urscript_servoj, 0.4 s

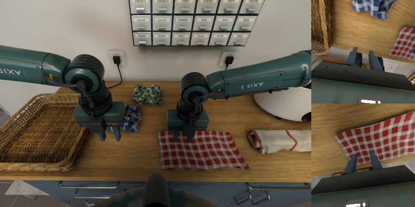R joints 105 31 -111 118 -85 73 -96, 368 -90 969, 1 0 -100, 0 -100 0, 38. L joints 117 41 -113 127 -76 75 -100, 341 136 1021, 0 0 -100, 0 -100 0, 35. Torso joints 424. Base. Head 0 42. Camera 113 0 1359, 74 0 -67, 0 -100 0
servoj([1.8367, 0.5437, -1.9350, 2.0678, -1.4796, 1.2702, -1.6686]) # right
rq_move(167) # right
servoj([2.0450, 0.7144, -1.9744, 2.2189, -1.3277, 1.3017, -1.7391]) # left
rq_move(174) # left
set_torso([0.424])
set_base([0.000, 0.000, 0.0000])
set_head([0.0014, 0.7329])

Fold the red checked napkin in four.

servoj([1.7716, 0.3901, -1.9324, 1.9655, -1.5128, 1.2364, -1.6052]) # right
servoj([2.0497, 0.7451, -1.9816, 2.2216, -1.3304, 1.3112, -1.7646]) # left
